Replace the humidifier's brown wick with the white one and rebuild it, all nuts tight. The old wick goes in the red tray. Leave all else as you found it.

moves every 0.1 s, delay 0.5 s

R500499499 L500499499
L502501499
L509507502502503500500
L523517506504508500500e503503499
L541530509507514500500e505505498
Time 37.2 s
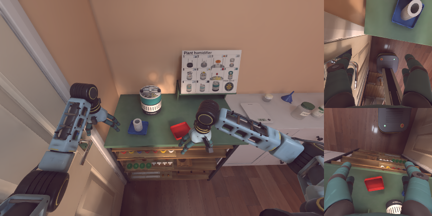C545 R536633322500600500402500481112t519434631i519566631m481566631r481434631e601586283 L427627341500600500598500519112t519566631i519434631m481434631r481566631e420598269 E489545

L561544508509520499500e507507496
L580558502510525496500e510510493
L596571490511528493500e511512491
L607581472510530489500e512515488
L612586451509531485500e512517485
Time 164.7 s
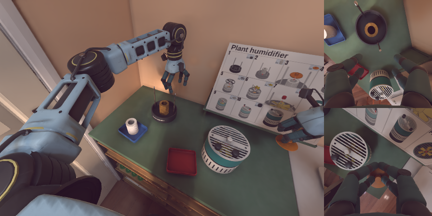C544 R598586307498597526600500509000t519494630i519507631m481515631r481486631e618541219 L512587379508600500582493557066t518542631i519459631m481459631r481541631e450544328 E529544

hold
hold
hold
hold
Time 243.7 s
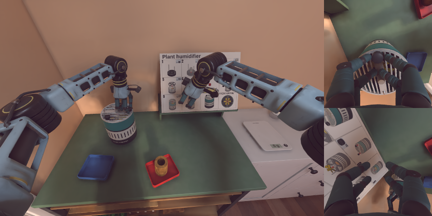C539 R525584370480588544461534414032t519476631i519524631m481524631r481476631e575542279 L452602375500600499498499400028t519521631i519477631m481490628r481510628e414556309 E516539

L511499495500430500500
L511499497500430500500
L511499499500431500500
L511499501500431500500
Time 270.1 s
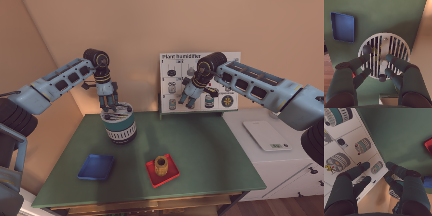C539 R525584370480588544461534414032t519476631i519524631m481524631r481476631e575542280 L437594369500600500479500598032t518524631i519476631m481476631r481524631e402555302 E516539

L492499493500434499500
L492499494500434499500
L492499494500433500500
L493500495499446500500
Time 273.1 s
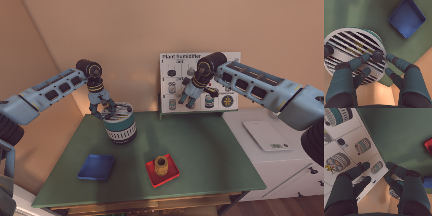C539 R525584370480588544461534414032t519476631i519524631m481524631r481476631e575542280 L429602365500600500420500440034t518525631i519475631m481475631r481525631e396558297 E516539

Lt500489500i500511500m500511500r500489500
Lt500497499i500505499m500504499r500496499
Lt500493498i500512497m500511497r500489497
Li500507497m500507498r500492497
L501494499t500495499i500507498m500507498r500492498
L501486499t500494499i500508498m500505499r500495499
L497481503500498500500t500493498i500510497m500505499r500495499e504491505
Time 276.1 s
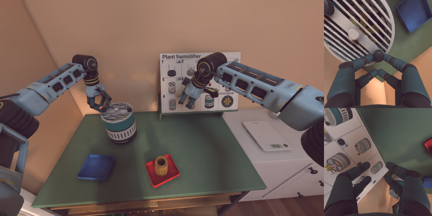C539 R525585370480588544461534414032t519476631i519524631m481524631r481476631e575542280 L421601376500600500433500426019t518518630i519483631m481493627r481506627e402556302 E516539

L504499501500524500500
L508499503500549500500
L511499503500568500500
L512499502500569501500
L509497500500549501500
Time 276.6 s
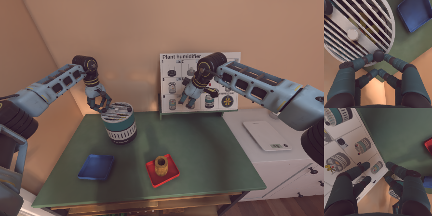C539 R525585370480588544461534414032t519476631i519524631m481524631r481476631e575542280 L421602376500600500433500426019t518518631i519483631m481493627r481506627e402557302 E516539

L505495499
L501495498500508500500
hold
hold
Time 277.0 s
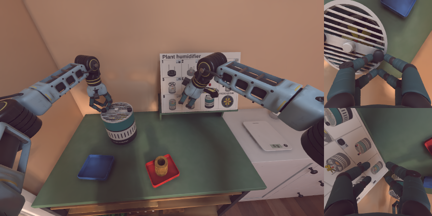C539 R525585370480588544461534414032t519476631i519524631m481524631r481476631e575542279 L423602378501600500404501473019t518518631i519483631m481493627r481506627e404556303 E516539

hold
L504498497500523500500
L508500496500546500500
L510500494500564500500
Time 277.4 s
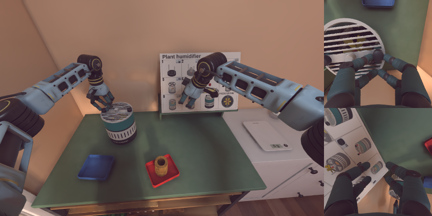C539 R525585370480588544461534414032t519476631i519524631m481524631r481476631e575542279 L424601378500600500400500505019t519518631i519483631m481493627r481506627e405556304 E516539

L510500492500568500500
L508500490500569500500
L506500489500570500500
L503499488500570500500
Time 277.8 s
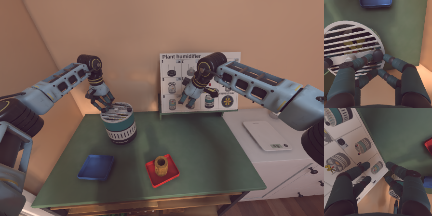C539 R525585370480588544461534414032t519476631i519524631m481524631r481476631e575542279 L425601377500600500402500518019t519517631i519482631m481493627r481506627e404556304 E516539

L501499487501570500500
L498500488501570500500
L496500488501570500500
L493500490500569500500e492497494
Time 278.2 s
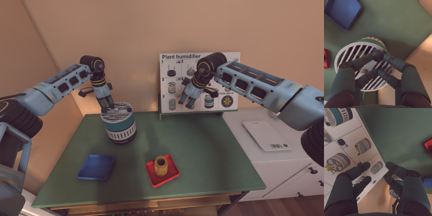C539 R525585370480588544461534414032t519476631i519524631m481524631r481476631e575542280 L428602375500600500446500584019t518517630i519483631m481493627r481506627e404557303 E516539

L491500491500569500500
L490500493500569500500
L489500495500570500500
L489500498500570500500
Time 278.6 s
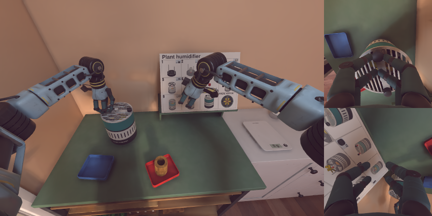C539 R525585370480588544461534414032t519476631i519524631m481524631r481476631e575542280 L429602372500600500526500596019t518517630i519482631m481493627r481506627e400557301 E516539

L488500500500570500500
L489500503501569500500
L490500505501569500500
L492500507500570500500
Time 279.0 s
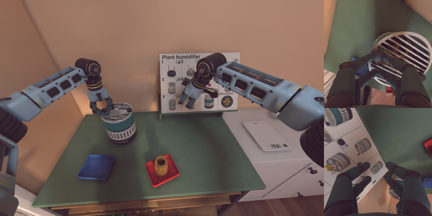C539 R525585370480588544461534414032t519476631i519524631m481524631r481476631e575542280 L426602369500600500589500545018t518517630i519483631m481493627r481506627e397557299 E516539

L493500508500570500500
L496500510500570500500
L498500510500566500500
L500499507500546500500
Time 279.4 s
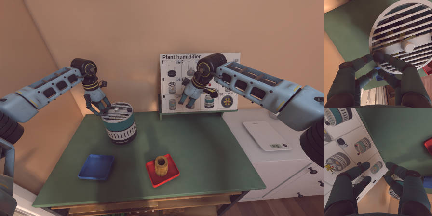C539 R525585370480588544461534414032t519476631i519524631m481524631r481476631e575542280 L422602369500600500593500464018t518518631i519483631m481493627r481506627e396557298 E516539

L501499503500524500500
hold
hold
hold
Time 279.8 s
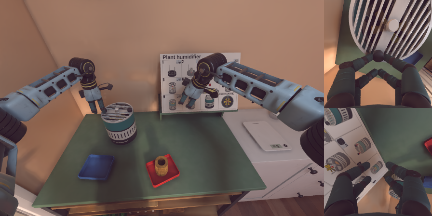C539 R525585370480588544461534414032t519476631i519524631m481524631r481476631e576542280 L420602372500600500535500406018t518518631i519483631m481493627r481506627e397557298 E516539

Lt500492498i500512496m500503499r500497499
L502499499501498500500t500497500i500504499m500501500r500499500
Lt500501500i500499500m500499500r500501500
L502500498500494500500t500503500i500497500m500497500r500503500
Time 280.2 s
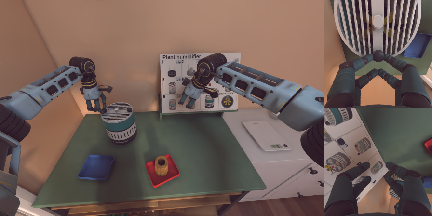C539 R525585370480588544461534414032t519476631i519524631m481524631r481476631e576542280 L419602373500600499505499400018t518518631i519483631m481493627r481506627e399557299 E516539

L503500495500476500500t500505499i500495500m500495500r500505500e499498500
L504500492500455500500t500506500i500494500m500489502r500511502e496499497
L505499489500439500500t500504500m500488503r500512503e495499496
L507499489500433500500t501500500m500490503r500511503e495500496
L508498490500431500500i500499500m500493502r500507502
L510499492500430500500t500499500r500504501
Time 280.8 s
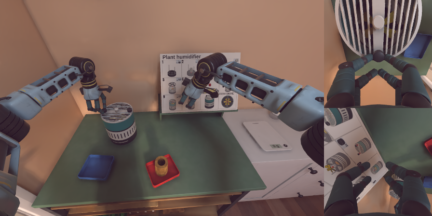C539 R525585370480588544461534414032t519476631i519524631m481524631r481476631e576542280 L419602373500600500507500400022t518520631i519482631m481492627r481508627e399557299 E516539

L512499495500430500500m500497501r500503501
L512499497500430499500
L512499499500430499500
L512499501500430500500
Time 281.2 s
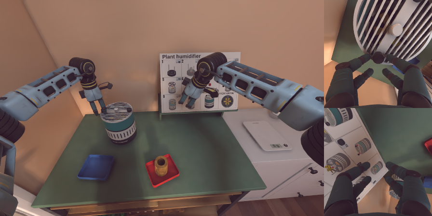C539 R525584370480588544461534414032t519476631i519524631m481524631r481476631e575542280 L421602370500600500564500423033t518525631i519476631m481481630r481519630e396556297 E516539

L511499504500430500500
L509499506500430500500
L507499507500430500500
L505499508500430500500e511498509
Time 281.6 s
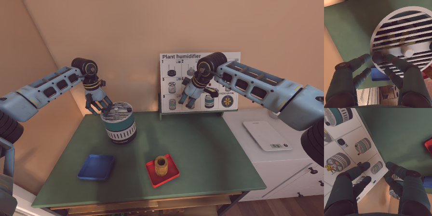C539 R525584370480588544461534414032t519476631i519524631m481524631r481476631e575542280 L424602369500600500600500496032t518524631i519476631m481477631r481523631e396556297 E516539

L504499509500430500500e511497509
L501499510500430501500
L498499509500430501500
L496499509500431501500
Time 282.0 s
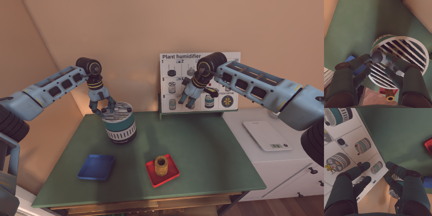C539 R525584370480588544461534414032t519476631i519524631m481524631r481476631e575542280 L428602370500600500569500572032t518524631i519476631m481476631r481524631e399557299 E516539

L495499507501431500500
L493499506501430500500
L491499504501430500500
L490499502500430500500
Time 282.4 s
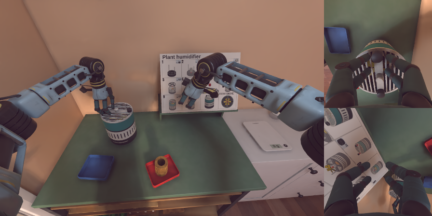C539 R525585370480588544461534414032t519476631i519524631m481524631r481476631e575542280 L429602374500600500492500600032t518524631i519476631m481476631r481524631e402556302 E516539

L490499499500430500500
L490499497500430500500
L490499495500431500500
L491499493500435500500
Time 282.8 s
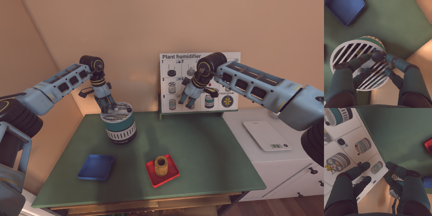C539 R525585370480588544461534414032t519476631i519524631m481524631r481476631e575542280 L427602377500600500421500561032t518524631i519476631m481476631r481524631e404556304 E516539

L494499494500454500500
L498499496500476500500
hold
L501499498
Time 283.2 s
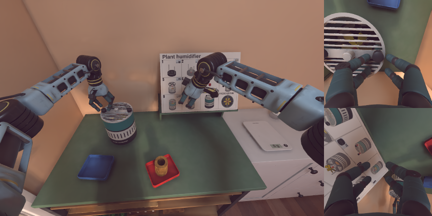C539 R525585370480588544461534414032t519476631i519524631m481524631r481476631e575542279 L423602378500600500402500481032t518524631i519476631m481476631r481524631e404557303 E516539

hold
L500499498500500500500t500496500i500505500m500505500r500495500
hold
Lt500496500i500505500m500505500r500495500
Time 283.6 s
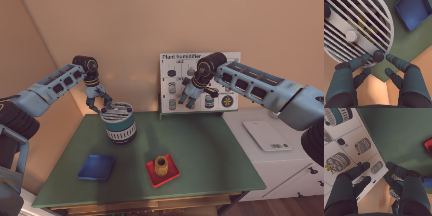C539 R525585370480588544461534414032t519476631i519524631m481524631r481476631e575542280 L421602376500600500430500428032t518524631i519476631m481476631r481524631e402557302 E516539

Lt500496500i500505500m500505500r500495500
Lt500496500
Lt500498500i500504499m500504499r500496499
L501499498t500495498i500509497m500508497r500492497
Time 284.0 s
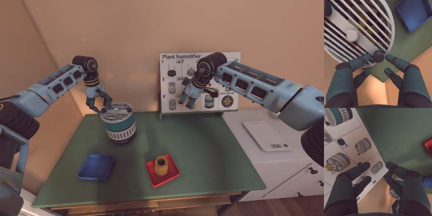C539 R525585370480588544461534414032t519476631i519524631m481524631r481476631e575542280 L420602376500600500431500427028t518522631i519478631m481478631r481522631e402557302 E516539

Lt500492497i500514495m500512495r500488495
L502499499500504500500i500514494m500511495r500489495
L504499500500523500500t500490496i500516494m500509496r500491496
L508499502500546500500t500490497
L511499502500563500500i500516494
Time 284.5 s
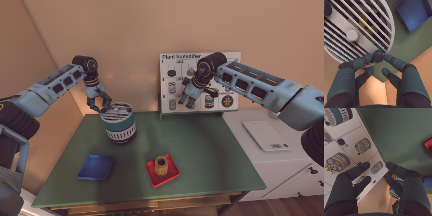C539 R525585370480588544461534414032t519476631i519524631m481524631r481476631e575542280 L420602376500600500431500427022t518519631i519481631m481484631r481516631e402557302 E516539

L512498501500569500500t500489497i500517494m500506498r500494498
L512498498501570500500e504497504
L512498496501570500500e502496502
L512499493501570500500
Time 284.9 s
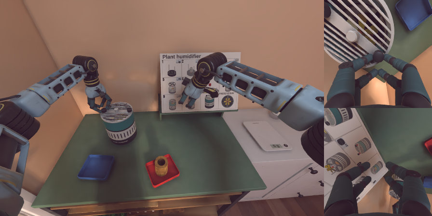C539 R525585370480588544461534414032t519476631i519524631m481524631r481476631e575542279 L421602376500600500426500433019t518518630i519483631m481494627r481507627e403557302 E516539

L511499492500570500500
L509499490500570500500t500491496i500515494m500504498r500496498
L507499488500570500500t500491497i500514495m500503499r500497499
L504499487500570500500t500492497i500513495m500502499r500498499
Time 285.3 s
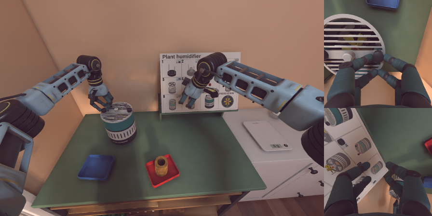C539 R525585370480588544461534414032t519476631i519524631m481524631r481476631e575542279 L424602377500600499400500504019t518518631i519482631m481494627r481506627e405557304 E516539

L502499487500570500500t500490497i500516494m500505498r500496498
L499499487500570500500r500495498
L497499487500570500500
L495498489500570500500
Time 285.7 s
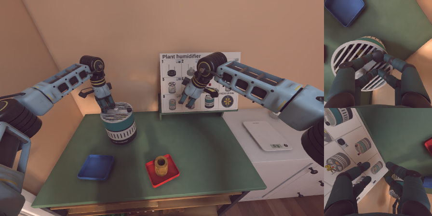C539 R525584370480588544461534414032t519476631i519524631m481524631r481476631e575542279 L428602376500600500437500578019t518518631i519483631m481494628r481506627e404556303 E516539

L493498490500570500500
L491498492500570500500
L490499494500571500500t500491497i500514495m500503499r500497499
L489499496500571500500
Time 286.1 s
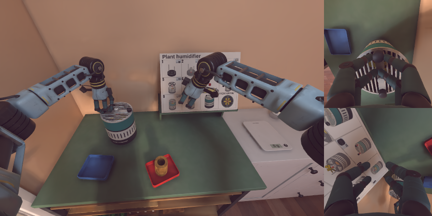C539 R525584370480588544461534414032t519476631i519524631m481524631r481476631e575542280 L429602372500600500516500599019t518518631i519483631m481494628r481506628e400557301 E516539

L489499498500570500500t500492497i500513495e498497499
L490499501500570500500m500502499r500498499e499496500
L490498503500570500500
L492498505500571500500
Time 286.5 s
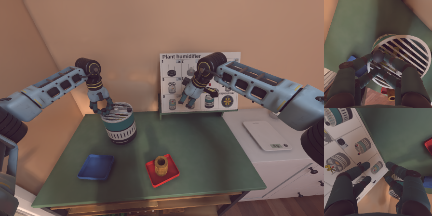C539 R525584370480588544461534414032t519476631i519524631m481524631r481476631e575542280 L426602369500600500584500554019t518518631i519483631m481494628r481506628e397557298 E516539

L493498507500570500500t500491497i500515495m500504498r500496498
L496498509500570500500t500490497m500505498r500495498
L497498509501566500500i500515494
L499498506501547500500
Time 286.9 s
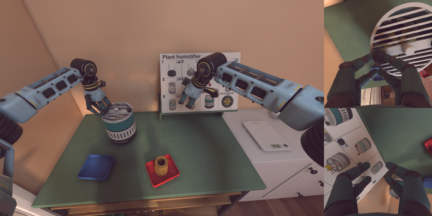C539 R525585370480588544461534414032t519476631i519524631m481524631r481476631e575542280 L423602368500600500596500472019t518518631i519482631m481493628r481507628e396556297 E516539

L501499502501525500500m500504498r500496498
Lt500491497i500514495m500503498r500497498
L501498498t500493497i500511496m500501499r500499499
Lt500496499i500507498m500497501r500503501
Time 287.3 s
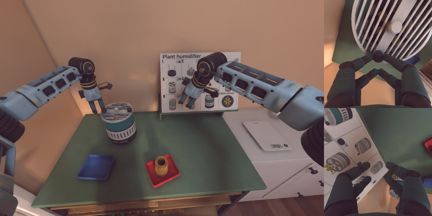C539 R525584370480588544461534414032t519476631i519524631m481524631r481476631e575542279 L420602371500600499543499410019t518518631i519483631m481494628r481507628e397556298 E516539

Lt500497499i500505498
L501498498500499500500t500499500i500502499m500499500r500501500
Lt500501500i500499500
L501499498500498500500t500503500i500498500m500499500r500501500
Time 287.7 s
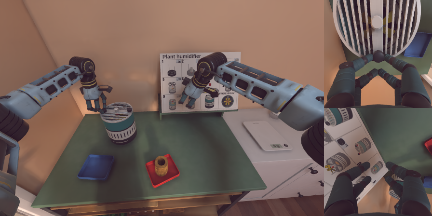C539 R525584370480588544461534414032t519476631i519524631m481524631r481476631e576542279 L419602373500600500502500400019t518518631i519483631m481494628r481506628e398556299 E516539

L501499498500495500500t500505500i500496500m500496500r500504500
L502499495500476500500t500506500i500494500m500488502r500511502
L503499491500456500500t500502500i500496500m500488502r500512502
L505499489500439500500i500498500m500490502r500510502
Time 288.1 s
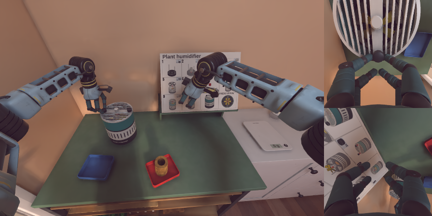C539 R525584370480588544461534414032t519476631i519524631m481524631r481476631e576542279 L419602373500600500503500400022t518519631i519481631m481492628r481509628e398556299 E516539

L507499489500433500500m500494502r500507502
L508499490500430500500m500496501r500504501
L510499492500430500500e499499500
L511499494500430500500e501499501
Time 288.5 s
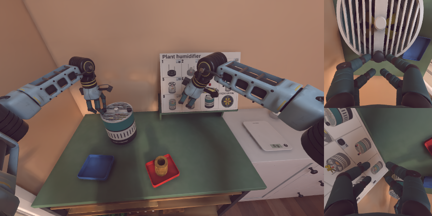C539 R525584370480588544461534414032t519476631i519524631m481524631r481476631e575542280 L419602372500600500519500402032t518525631i519477631m481485629r481515629e398556299 E516539

L512499497500430500500m500499500r500501500e503498503
L512499499500430500500
L512499501500430500500
L511499503500430500500
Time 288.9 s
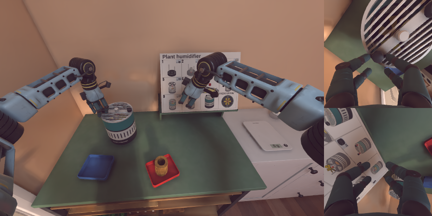C539 R525584370480588544461534414032t519476631i519524631m481524631r481476631e575542280 L422602369500600500583500445032t518524631i519476631m481477631r481523631e396557297 E516539

L509499505500430500500
L508499507500430500500
L506499509500430500500
L504499510500430500500
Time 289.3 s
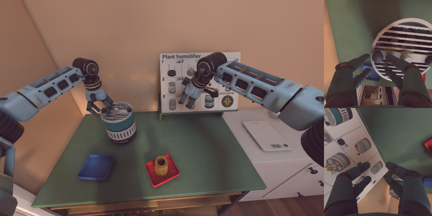C539 R525584370480588544461534414032t519476631i519524631m481524631r481476631e575542280 L425602368500600500597500525032t518524631i519476631m481476631r481524631e396556297 E516539

L501499510501430500500
L498499509501430500500
L496499508500430500500e509498507
L494499507500430500500e508497506
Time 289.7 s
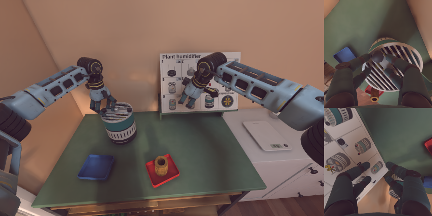C539 R525584370480588544461534414032t519476631i519524631m481524631r481476631e575542280 L428602371500600500545500589032t518524631i519476631m481476631r481523631e399556300 E516539

L493499506500430501500
L491499504500430501500
L490499502500430500500
L490499500500430500500
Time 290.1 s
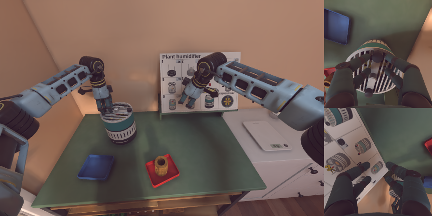C539 R525584370480588544461534414032t519476631i519524631m481524631r481476631e575542279 L428602375500600500463500593032t518524631i519476631m481476631r481524631e402557302 E516539

L490499497500430500500
L490499495500430500500
L491499493500434500500
L494499494500453500500
